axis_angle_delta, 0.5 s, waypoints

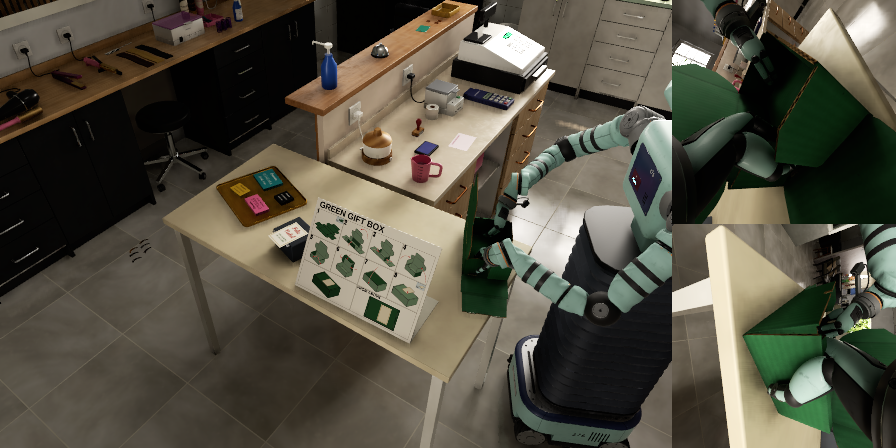R 453 -110 880, 52 -10 -85, 8 99 -7, 7, tips 13 27 104, 18 46 103, 4 48 103. L 488 78 880, 28 1 -96, -13 99 -2, 1, tips 11 -32 103, 18 -46 106, 3 -45 104. Base. Camera 728 1325 2113, 14 -74 -65, -99 -16 -2

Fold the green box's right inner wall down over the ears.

right position: 0.1 0.1 -0.9; rotation: 0.16 -0.98 0.15 1.6; gripper: 0.0; thumb: 0.2 1.4 -0.4; index: 0.0 -0.1 -0.1; middle: 0.0 0.0 0.0
left position: 0.0 0.9 0.1; rotation: 0.19 -0.18 -0.96 8.1; gripper: 3.1; thumb: 0.1 1.6 0.1; index: -0.1 -1.4 0.0; middle: 0.0 -1.5 0.1
base: 0.0 0.0 0.0
